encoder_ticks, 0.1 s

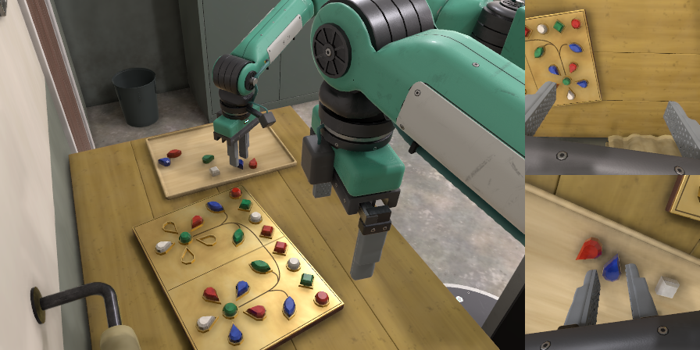R joints 100 60 -114 103 -89 73 -92, 565 -367 832, 0 0 -100, 73 69 0, 27. L joints 113 34 -89 101 -68 100 -111, 537 127 1115, 0 0 -100, 0 100 0, 110. Torso joints 559. Camera 692 427 1465, -17 -74 -65, -97 22 0
3182,2734,750,3221,1038,2883,1006,27,3336,2439,1037,3198,1271,3187,784,110,559

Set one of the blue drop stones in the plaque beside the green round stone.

3176,2730,747,3219,1032,2880,1008,24,3336,2440,1037,3199,1271,3186,784,110,559
